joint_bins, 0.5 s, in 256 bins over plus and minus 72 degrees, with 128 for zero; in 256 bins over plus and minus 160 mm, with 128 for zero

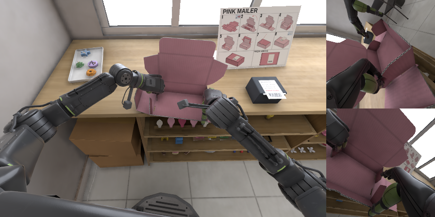R joints 33 25 -49 121 2 -94 56, 479 -100 887, 21 -2 -98, 97 -8 21, 96, tips 15 -12 123, 21 104 125, 4 106 125, -13 107 122, -28 105 102. L joints 49 36 -56 89 70 -48 -56, 571 107 846, 49 0 -87, -10 99 -6, 0, tips 12 -40 123, 17 -51 125, 6 -45 63, -10 -43 56, -22 -42 51. Torso joints 409. Base. Head 8 53. Camera 92 11 1370, 60 8 -80, 14 -99 0

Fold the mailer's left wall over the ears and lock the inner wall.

131 126 130 117 130 136 126 255 128 128 128 128 128 128 128 128 128 128 128 128 128 128 128 128 128 128 128 128 128 128 0 128 128 128 128 128 128 128 128 128 128 128 128 128 128 128 128 128 128 128 128 128
